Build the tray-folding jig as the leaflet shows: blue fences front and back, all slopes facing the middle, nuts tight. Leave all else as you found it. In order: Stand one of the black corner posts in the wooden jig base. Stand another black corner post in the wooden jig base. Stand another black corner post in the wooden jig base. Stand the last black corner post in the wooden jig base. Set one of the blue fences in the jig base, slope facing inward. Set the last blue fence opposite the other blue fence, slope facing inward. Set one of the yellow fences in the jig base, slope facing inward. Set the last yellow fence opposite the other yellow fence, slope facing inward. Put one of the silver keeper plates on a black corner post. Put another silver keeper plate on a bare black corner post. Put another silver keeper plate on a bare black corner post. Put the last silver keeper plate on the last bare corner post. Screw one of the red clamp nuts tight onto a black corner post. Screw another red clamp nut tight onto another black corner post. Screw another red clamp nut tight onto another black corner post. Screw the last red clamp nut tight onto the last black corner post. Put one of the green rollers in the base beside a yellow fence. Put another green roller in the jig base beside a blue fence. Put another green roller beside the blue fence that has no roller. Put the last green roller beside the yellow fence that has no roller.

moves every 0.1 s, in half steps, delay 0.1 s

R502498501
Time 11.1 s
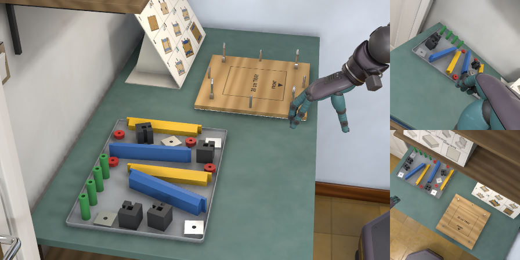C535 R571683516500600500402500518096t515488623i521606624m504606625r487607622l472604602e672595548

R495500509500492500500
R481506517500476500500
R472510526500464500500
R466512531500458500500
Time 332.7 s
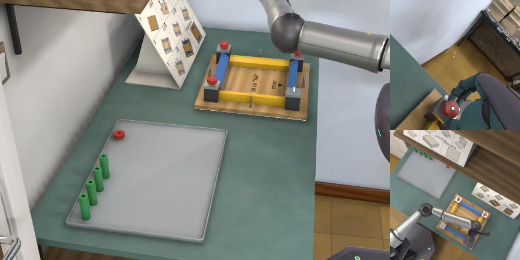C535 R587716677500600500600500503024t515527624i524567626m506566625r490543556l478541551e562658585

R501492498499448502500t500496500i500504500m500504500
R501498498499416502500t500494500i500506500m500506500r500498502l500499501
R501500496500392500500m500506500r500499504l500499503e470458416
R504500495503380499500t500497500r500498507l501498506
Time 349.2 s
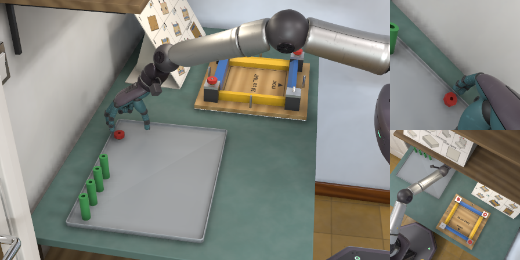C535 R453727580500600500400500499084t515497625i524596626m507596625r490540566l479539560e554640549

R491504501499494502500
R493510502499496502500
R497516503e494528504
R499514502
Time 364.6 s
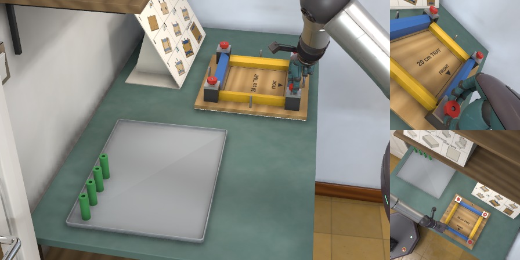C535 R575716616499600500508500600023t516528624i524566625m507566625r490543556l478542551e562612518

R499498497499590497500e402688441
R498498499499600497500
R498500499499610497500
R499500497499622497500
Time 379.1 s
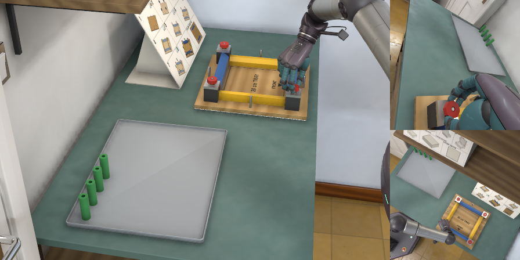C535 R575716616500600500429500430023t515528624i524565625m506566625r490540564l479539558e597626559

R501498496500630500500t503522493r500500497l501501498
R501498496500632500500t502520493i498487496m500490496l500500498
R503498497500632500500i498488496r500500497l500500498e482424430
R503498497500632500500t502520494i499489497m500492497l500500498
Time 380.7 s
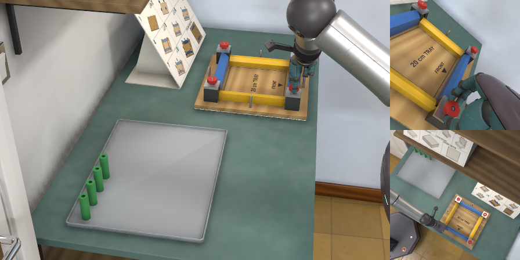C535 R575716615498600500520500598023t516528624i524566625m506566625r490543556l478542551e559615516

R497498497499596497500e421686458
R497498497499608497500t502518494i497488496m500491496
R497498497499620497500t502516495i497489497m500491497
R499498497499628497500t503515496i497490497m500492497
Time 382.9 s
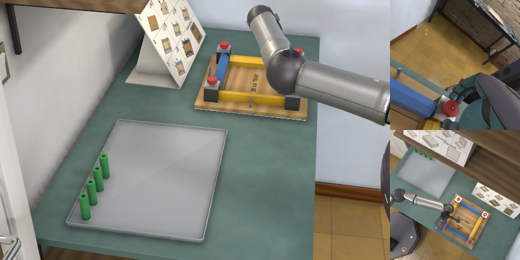C535 R574715616499600500598501482037t515521624i524573626m506573625r490543557l478541551e553658532

R504496495503370499500r500498507l501498506
R504498495503366497500e463454394
R506498496503368497500r500499505l501500504
R505498498503376497500e503394450
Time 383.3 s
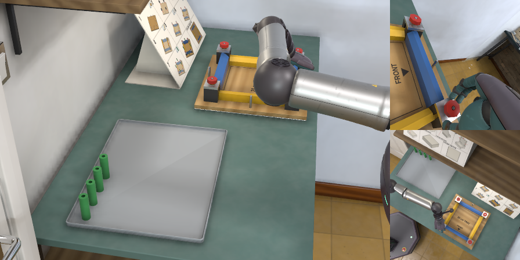C535 R574715615498600499584502554038t515520624i523573626m506574625r490540564l479539558e544653513

R505498498503388497500
R505498498503400499500
R505500498503412499500
R505498498503424499500e611342566
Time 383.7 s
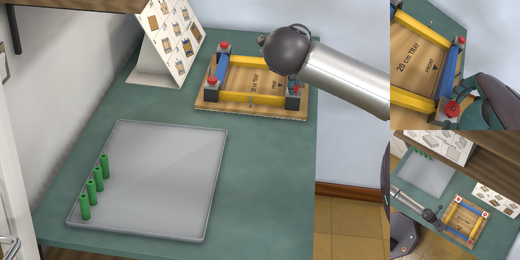C535 R575715615499600499534501594038t515520624i523573626m506574625r490540566l479539559e548632509

R504498499503432499500e627362574
R503496499502438501500
R503494499502440501500
R503492499502442501500e628432565
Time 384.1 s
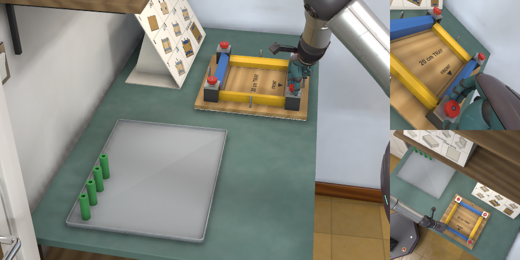C535 R575716615499600499495501600038t515520624i523573626m506574625r490540566l479539559e567608521

R500492500503440499500e597460551
R498496499503432499500
R500498500502418501500
R502496501500402500500
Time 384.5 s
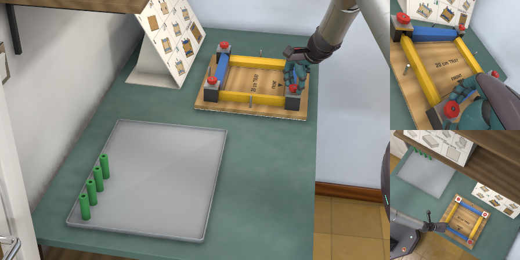C535 R575715615500600500460500592038t515520624i523573626m506574625r490540566l479539559e586598531

R504498501500384500500
R503498499500374500500
R505500498500368500500
R505500498500366500500e527568575
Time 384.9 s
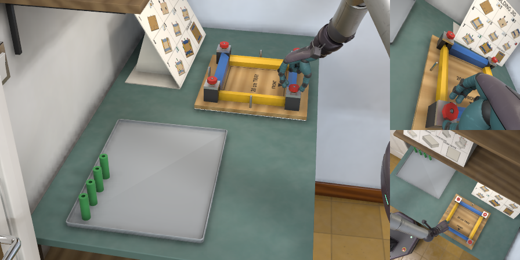C535 R574714616500600501412500548038t515520624i523573626m506574625r490540566l479539559e594602540

R505502498498366499500
R505502498498366499500
R506502496498366499500e504594563
R506500496498366499500
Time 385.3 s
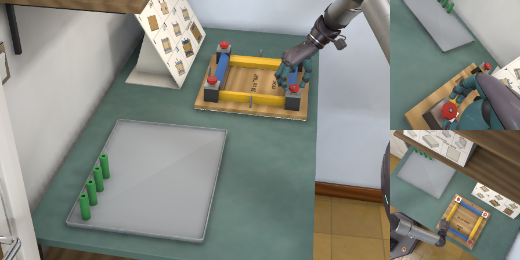C535 R574715616499600501404500472038t515520624i523573626m506574625r490540566l479539559e598613552

R503500497499368497500
R503500499499400497500
R503500499498442499500
R503498497
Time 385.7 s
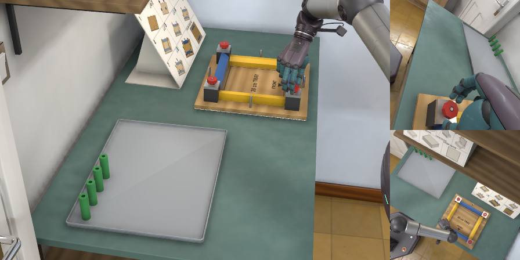C535 R575715616500600500441500419038t515520624i523573626m506574625r490540566l479539559e597629560

R503498497500494500500
R501498496
hold
Rt500505500i500493499m500495500
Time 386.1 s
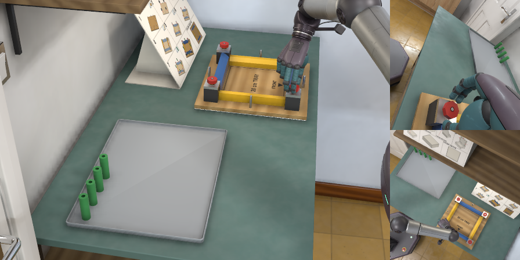C535 R575715616500600500449500414038t515520624i523573626m506574625r490540566l479539559e596631561

R501502498
R501502498500502500500m500495500
Rt500504500i500501500m500495500
R503500499500504500500i500501500m500495500
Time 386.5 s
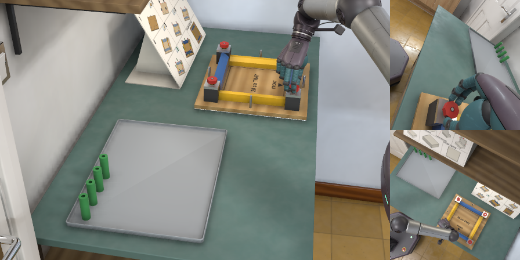C535 R575715616500600500449500414029t515525624i524568625m506569625r490540566l479539559e596631561

Rt500504500
R503500499500510500500t500510498i499494499m500495498r500500499
R503500497502528501500t502525491i499487496m499488494r500500497l500500497
R503500497502554501500t504535485i498482494m499482491e505460487
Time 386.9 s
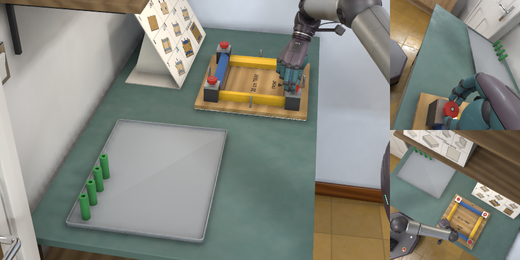C535 R575715616500600500445500416025t515527624i523568625m506567626r490540566l479539559e597631561

R503498497500586500500t504532487i498484495m499484493r500500497l501500497
R501498496500608500500t505529489r500500497l501501498
R501498496499624502500m500486495l501501498e504412453
R501498496499628502500t505527490i498485496m501487495r500500497l500500498
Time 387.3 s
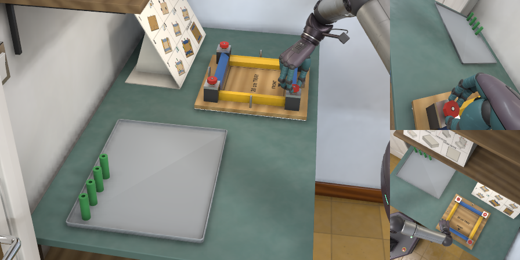C535 R575716616500600500412500452022t514529624i524567625m505564624r490540562l479540556e598622557

R501498496500632500500t505524491i498487497m501489496r500501497l500500498
R501498496500632500500t505522492i498488497m500490496l500500498
R500498494500632500500t505520494i498490498m500491497r500501497l500501498e472432427
R500498494500630500500t505518495i498491498m500493498r500501498l500501498
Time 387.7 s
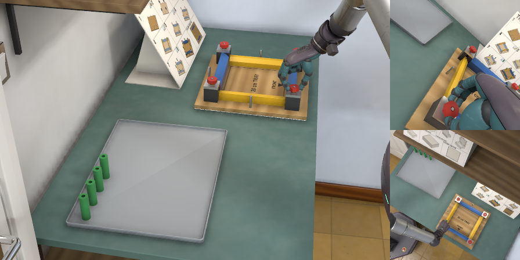C535 R575715616500600500403500526022t514528624i524566625m506564625r490540559l478540553e597608548

R500498494500630500500t505516496i498492498m500494498
R500498494500626500500t505514496i498493498r500501499l500501499
R500498494501610498500t505513496i499494498m500495498r500501499
R500500494501594498500t504514496i499493498e434500445
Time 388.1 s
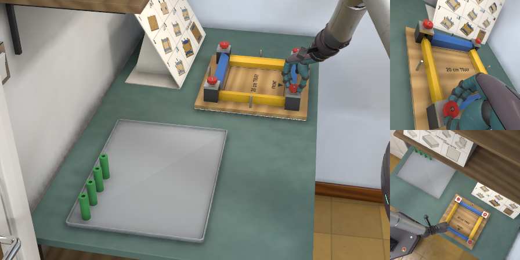C535 R575715616499600499447500585023t515528624i524567625m506565625r490541557l478542551e591599536

R498500495501578498500t504515496i499491498m500493498r499502499
R498500495500570500500t504519494i498488496m499490496
R497500497500566500500t504521493i498486496m499489496
R497500497501566498500
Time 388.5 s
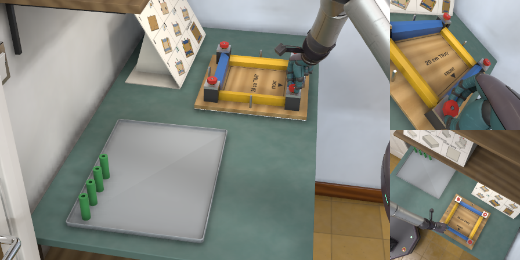C535 R576716615499600499491501600022t516529624i524568625m506565625r490543556l478542551e578601527

R495498496501570498500
R494498498501578498500t503522492e361678412
R494498498501588498500t503522493
R494496498501600498500
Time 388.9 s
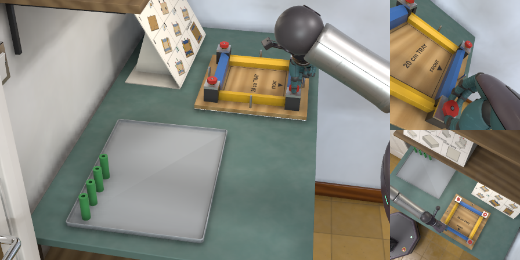C535 R575716615498600499533501594022t515529624i524567625m505564625r489543556l478542551e553623512

R496498499501610498500t504521493m500491497
R496498499499618497500e487626531
R496498499499616497500t505518494i498488497m501492497
R498498499499584496500t505517495i498489497
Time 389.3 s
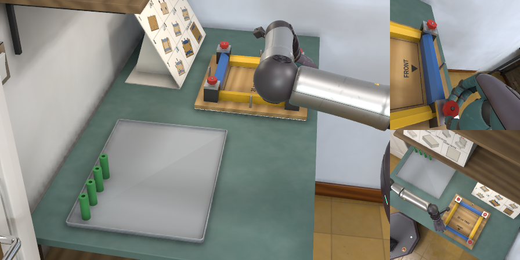C535 R575715615498600500582501557022t514529624i524567625m505564625r489543556l478542551e544649509

Rm501493497
Rt505516495i498490497
hold
Rt504515496m500494498
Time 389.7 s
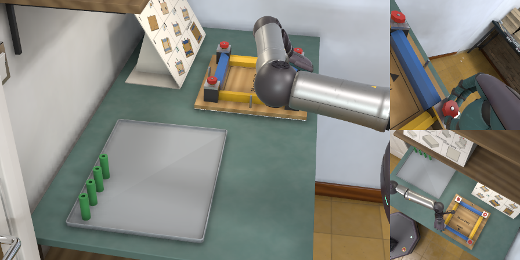C535 R575716615500600501595500532022t515528624i524567625m506565625r489543556l478542551e545656515

Rt504516496
R498496499t502508498i499495499m500497499
R498494499t500500499i500501500m500501500
R498494499500482500500t500498500i500503500m500502500
R498494499500460500500t500496500i500504500m500504500e490488473
R498496499500430500500t500494500i500506500m500508500r500498502l500499502
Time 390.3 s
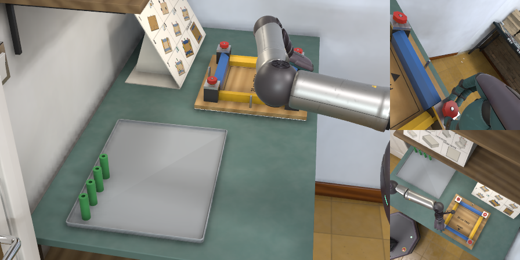C535 R575715615500600501593500536027t515526624i524569625m506567626r489543556l478542551e545655515

R501496498500404500500i500506500m500507499r500499504
R503498497500392500500i500502500r500498507l501498505e504402459
R504498495501394498500m500501500l501499503
R505500498503402499500i500498500r500500504
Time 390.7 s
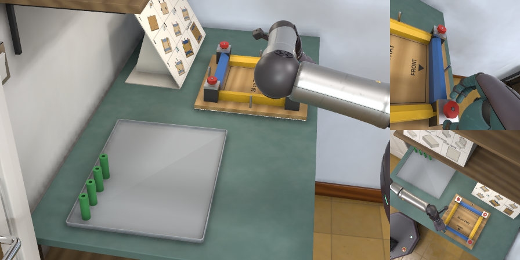C535 R574715615499600499568501573039t515521624i524575625m506574625r490542560l478541554e544645508

R503500499503412499500r500500502l501499503
R504498499503420499500m500499500r500500502e605340564
R503498499503428499500
R503496499503436499500r500500502l500500502
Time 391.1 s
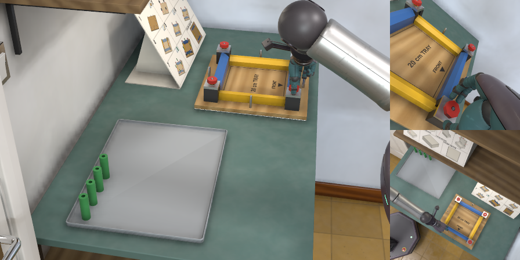C535 R575715615499600499516501599038t515520624i524573625m506574625r490541564l479539558e555620513

R503494499503440499500r500499501e650396580
R503494499500440500500
R500494500500436500500e618450562
R500494500502430501500
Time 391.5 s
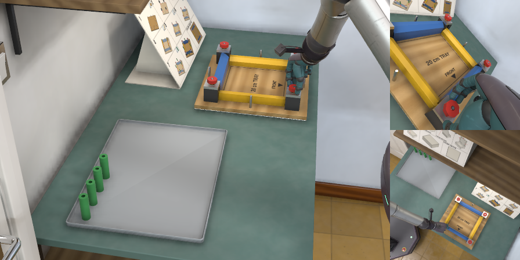C535 R575715615500600499481501598038t515520624i524573625m506573625r490540566l478539560e579601527

R500496500502414501500
R502496501502398501500
R502498501502382501500
R503498499502374501500
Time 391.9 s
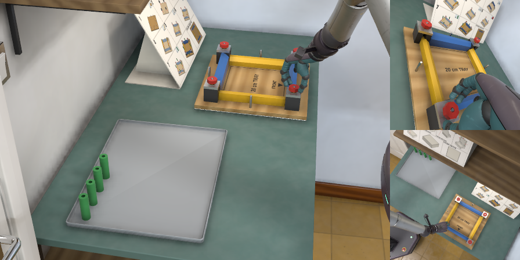C535 R575715616500600500435500576038t515520624i524573625m506573625r490540566l478539560e592598535

R505500498500372500500e529556569
R505500498498372499500
R506502496498370499500
R506502496498382499500
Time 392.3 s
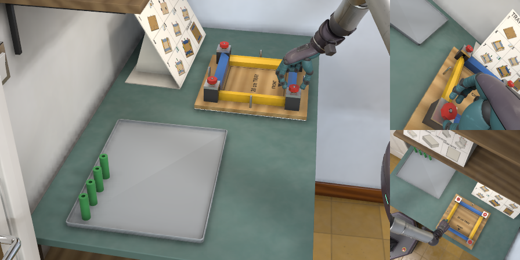C535 R574714616500600501401499513038t515520624i524573625m506573625r490540566l478539560e598606546

R506502496498420499500
hold
hold
hold
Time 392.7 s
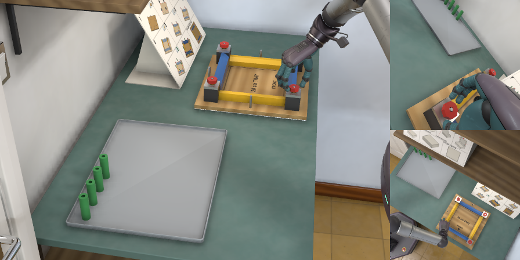C535 R575715616499600500405500469038t515520624i524573625m506573625r490540566l478539560e600615554

R503500497
Rt500501501i500498500m500498500
Rt500511500i500488500m500488500
R501502498t500511500
R501502498500502500500t500503500i500498500m500498500
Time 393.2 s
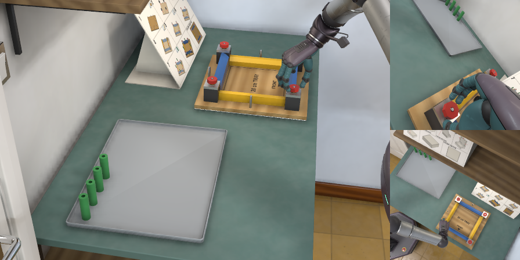C535 R575715616500600500405500469036t515521624i524572625m506572625r490540566l478539560e600615554

Rt501513496i499495498m500496497r500500499l500500499
R503502499500504500500t503529489i498488495m499489494r500500497l501500497
R503502499500504500500t505539481i497480492m499482491
R501500498500520500500t505537483r500500497
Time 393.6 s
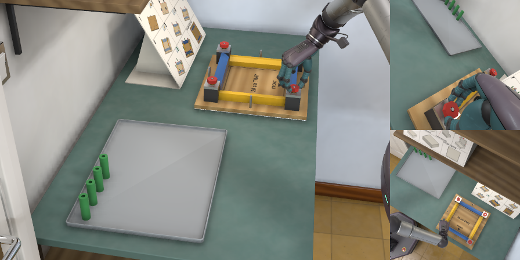C535 R575715616500600500405500470023t515528624i524567625m506566625r490540565l478539559e600616555

R499500496500542500500t505538482i496478492m500481492r500500497l501501497e493474478
R499498496500572500500
R499498496500600500500r500500497
R499500496500620500500t508538482r500501497l500500498e478434435
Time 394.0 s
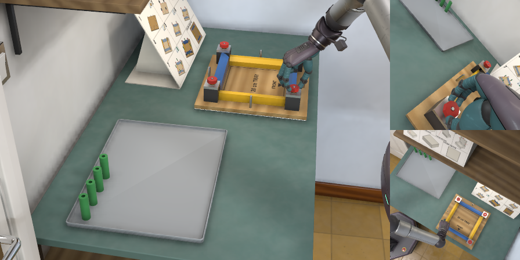C535 R575715616500600500401500490021t513529624i524566625m507566624r490540561l479540555e599612552

R499500496500632500500
R499500496500636500500t508537483i497481493m498482492r500501497l500500498
R499500496500636500500t508536484m499483493l500501498
R501500496500620500500
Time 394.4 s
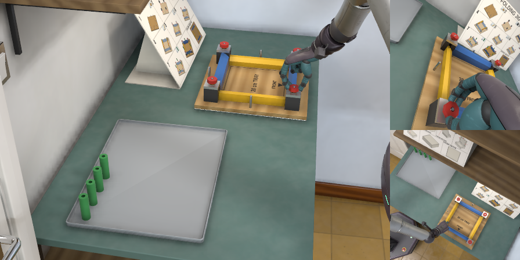C535 R575715616499600500413499550021t513529624i524565625m507565624r490541558l479540553e596601541

R501500496500600500500t508535484i498482494m500485493r500501499e444488447
R499500496498582499500m499484493l500501499e425508448
R499502496498572499500t508534485r500502499
R499502497501566498500t508533486
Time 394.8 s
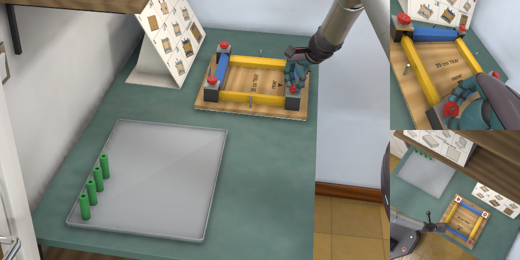C535 R575715615499600500469500595021t513529624i524566625m506566625r490542556l478541551e587598531

R499502497501564498500
R499500497501566498500
R499500497501566498500
R499500497501564498500
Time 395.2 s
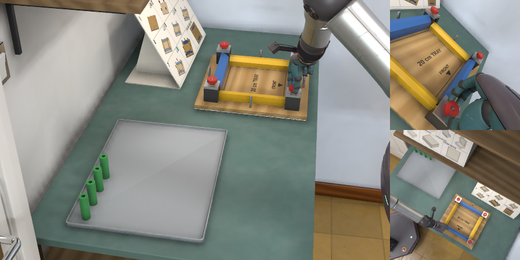C535 R575715615499600500507500600021t513530624i524566625m506565625r490543556l478542551e564610519

R499500497501548498500t508532487m500485494
hold
R501500498
Rt510531487m499484493
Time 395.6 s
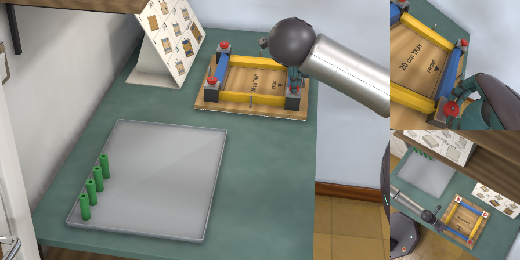C535 R575715615500600501535500594021t512530623i525566625m506566625r490543556l478542551e549629509

Rt511530487i496483494
hold
R501500498500510500500t511531487i497482494
R501500498500538500500t511533486i497481493
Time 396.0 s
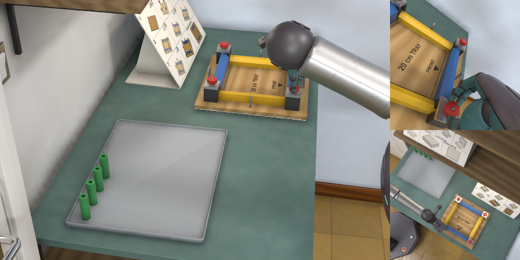C535 R575715615500600500536500593021t512530623i524566625m505566625r490543556l478542551e549629509

R501500498500558500500e464604483
R501500498500550500500
R501500498500530500500
hold
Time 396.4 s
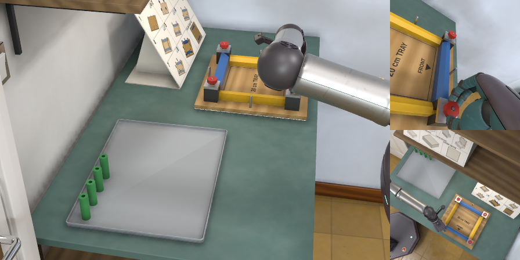C535 R575715615500600500554500584021t512530623i524566625m505566625r490543556l478542551e544641507

hold
hold
R503500499500532500500t513533485
R501500498500558500500
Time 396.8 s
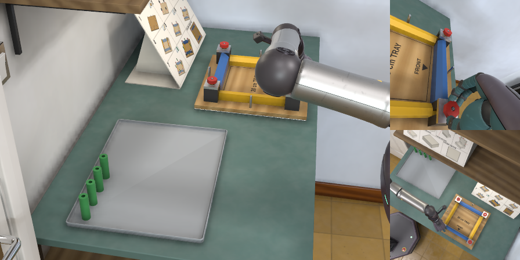C535 R575715615500600501561500580021t512530623i524566625m505566625r490543556l478542551e544643507

R501500498500556500500
hold
hold
hold
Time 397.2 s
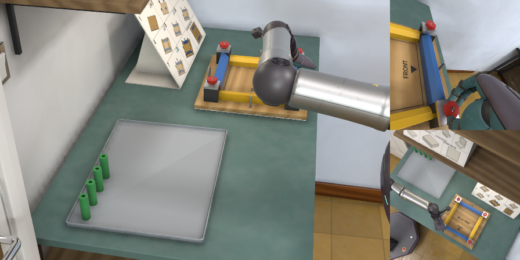C535 R574715615500600501579499561021t511530623i524566625m506566625r490543556l478542551e543651509

Rt516533485i497481493m500483493
hold
R503498499499520502500
R501500498499550502500e507534534
R501500498500560500500
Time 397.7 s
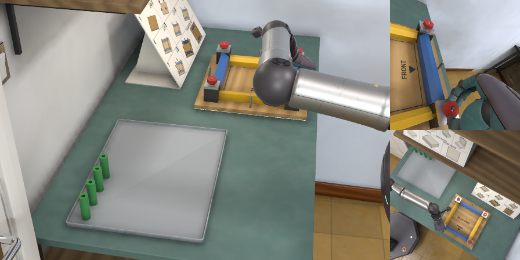C535 R575715615500600501581500559021t511530623i525566625m507566625r490543556l478542551e543651509

R501498498498544499500t517533485i496481493
hold
R501498498500510500500
Rt518532486
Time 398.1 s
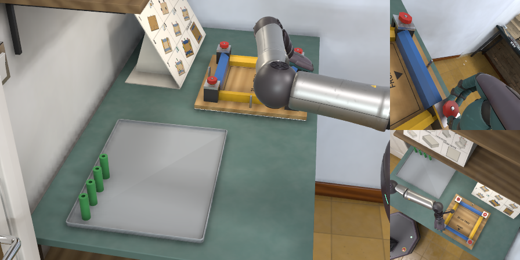C535 R575715615500600500593500537021t511530623i525566625m507566625r490543556l478542551e545655514

hold
hold
R500500500499532502500t519532486m498484493
R500500500499558502500
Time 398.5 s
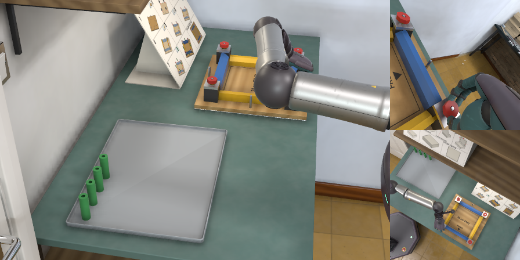C535 R575715615500600501593499536021t511530623i525566625m507566625r490543556l478542551e544656514

R500498500500558500500
R502498501500536500500
R501498503i495479492m501489495
hold
